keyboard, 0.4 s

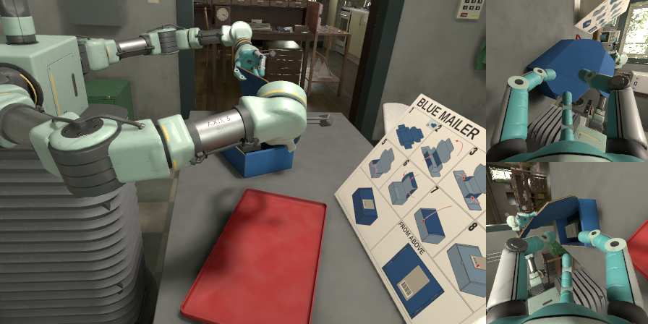R 89 288 715, 10 46 88, -47 80 -37, 41, tips 0 -28 147, 25 15 146, -25 15 146. L 54 288 1118, 25 46 -85, 52 -81 -28, 42, tips 0 29 146, 25 -15 146, -25 -15 147. Base. Camera 1308, 2 47 88, 100 -4 0

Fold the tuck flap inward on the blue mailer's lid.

R> a7 f15 w15 k8 e11 j9 x1 L> a3 r34 w2 e1 l1 x6 thumb 0 -3 0 index -1 1 0 middle 2 1 0
